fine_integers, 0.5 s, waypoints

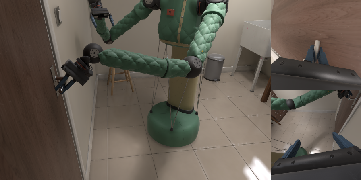R 564 -309 1148, 33 73 -60, 92 -39 4, 110. L 1107 -34 1010, 77 -23 -59, 46 -43 78, 16. Camera 1459 642 1422, -68 -53 -51, -61 79 0
56381,-30892,114771,-20353,-13812,-10421,11000,110699,-3383,101033,20531,11233,8332,1601

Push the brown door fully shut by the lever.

56297,-30721,114832,-20357,-13827,-10432,11000,110169,-2835,101728,20550,11193,8324,4999
